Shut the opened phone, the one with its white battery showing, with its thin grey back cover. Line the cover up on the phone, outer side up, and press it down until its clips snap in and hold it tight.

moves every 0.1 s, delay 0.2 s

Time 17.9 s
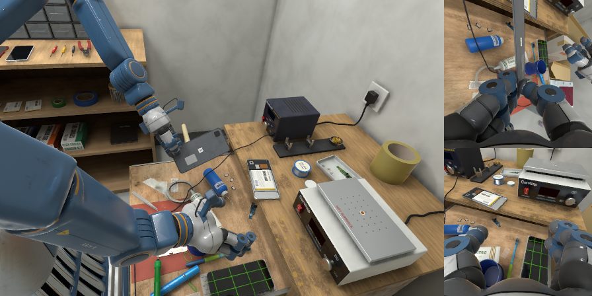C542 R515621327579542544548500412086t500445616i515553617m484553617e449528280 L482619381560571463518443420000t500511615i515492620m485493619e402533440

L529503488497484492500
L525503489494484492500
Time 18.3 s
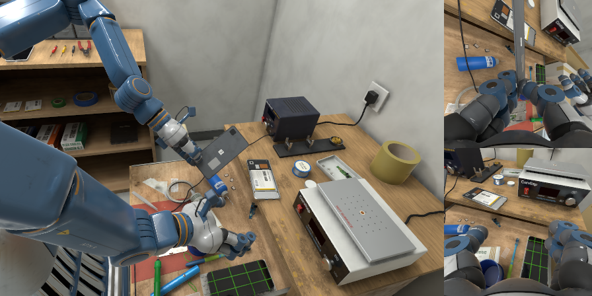C542 R515621327579542544548500412086t500445616i515553617m484553617e449528280 L494620375573563475528439426000t500511615i515492620m485493619e410546441

L518505493490487492500
L516504493490487493500
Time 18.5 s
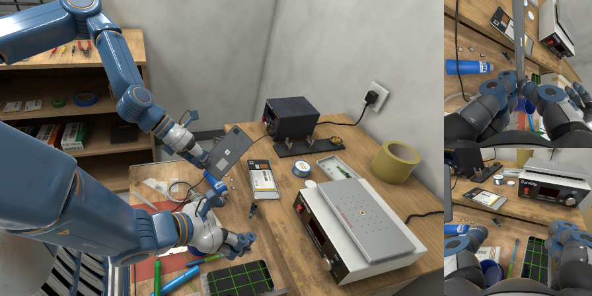C542 R515621327579542544548500412086t500445616i515553617m484553617e449528280 L500621373581556481533431436000t500511615i515492620m485493619e414560441

L515504494489488493500
L514504493488489493500
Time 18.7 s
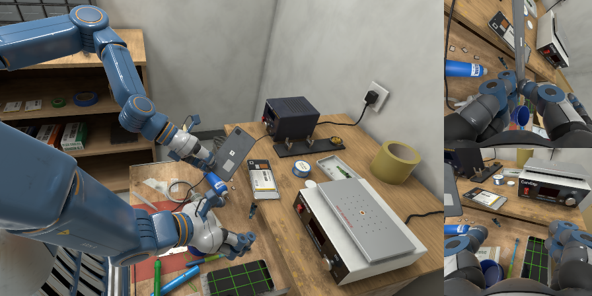C542 R515621327579542544548500412086t500445616i515553617m484553617e449528280 L503622372584552484535426442000t500511615i515492620m485493619e415565441

L513504494488489494500
L511505495488489494500
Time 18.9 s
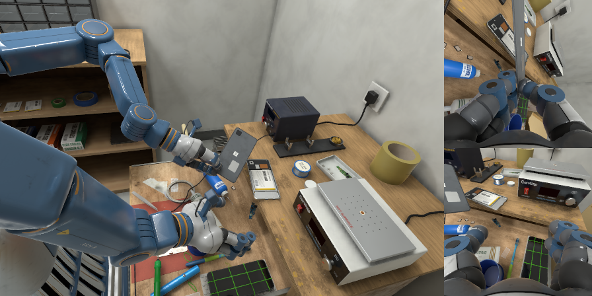C542 R515621327579542544548500412086t500445616i515553617m484553617e449528280 L507623370589545488536418455000t500511615i515492620m485493619e418577438

L510504495488489493500
L510504496487489493500
